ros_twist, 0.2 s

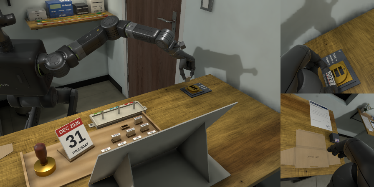R 435 20 1144, 0 0 -100, 100 0 0, 96, tips 15 -12 123, 21 106 124, 4 106 125, -13 107 122, -28 104 102. L 84 856 912, 22 13 -97, 51 -86 0, 16, tips 15 -24 124, 15 -65 125, 6 -45 62, -10 -43 56, -22 -42 51. Base. Camera 1170 647 1475, -85 -2 -52, -2 100 0

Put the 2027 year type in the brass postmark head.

right_twist: {linear: {x: 0.000, y: 0.000, z: 0.000}, angular: {x: 0.00, y: 0.00, z: 0.00}}
right_gripper: {position: 0.096}
right_thumb: {thumb_x: 0.000, thumb_y: 0.000, thumb_z: 0.000}
right_index: {index_x: 0.000, index_y: 0.000, index_z: 0.000}
right_middle: {middle_x: 0.000, middle_y: 0.000, middle_z: 0.000}
right_ring: {ring_x: 0.000, ring_y: 0.000, ring_z: 0.000}
right_little: {little_x: 0.000, little_y: 0.000, little_z: 0.000}
left_twist: {linear: {x: -0.083, y: 0.080, z: -0.060}, angular: {x: 0.00, y: 0.00, z: 0.00}}
left_gripper: {position: 0.001}
left_thumb: {thumb_x: 0.000, thumb_y: 0.000, thumb_z: 0.000}
left_index: {index_x: 0.000, index_y: 0.000, index_z: 0.000}
left_middle: {middle_x: 0.000, middle_y: 0.000, middle_z: 0.000}
left_ring: {ring_x: 0.000, ring_y: 0.000, ring_z: 0.000}
left_little: {little_x: 0.000, little_y: 0.000, little_z: 0.000}
cmd_vel: {linear: {x: 0.000, y: 0.000}, angular: {z: 0.00}}
